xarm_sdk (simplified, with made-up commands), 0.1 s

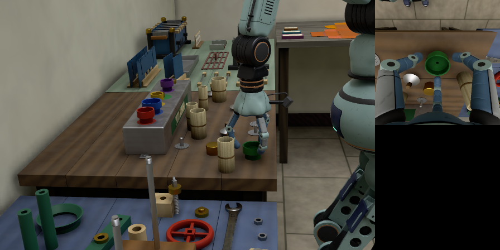R 306 233 839, 0 0 -100, 50 87 0, 67, tips 0 -41 146, 35 21 146, -36 21 146. Base. Camera 252 1434 1352, 17 -92 -35, -98 -16 -6
arm.set_servo_cartesian([306.4, 232.9, 839.4, -180.0, -0.2, 150.3])
arm.set_gripper_position(398)
arm.move_thumb(0.0, -41.4, 146.2)
arm.move_index(35.4, 20.8, 146.4)
arm.move_middle(-35.8, 20.6, 146.5)
base.move(0.0, 0.0, 0.0)

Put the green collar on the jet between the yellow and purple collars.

arm.set_servo_cartesian([306.6, 233.1, 833.3, -180.2, -0.1, 150.3])
arm.set_gripper_position(400)
arm.move_thumb(0.0, -41.2, 146.2)
arm.move_index(35.7, 21.0, 146.4)
arm.move_middle(-35.7, 20.4, 146.5)
base.move(-0.1, 0.0, 0.0)
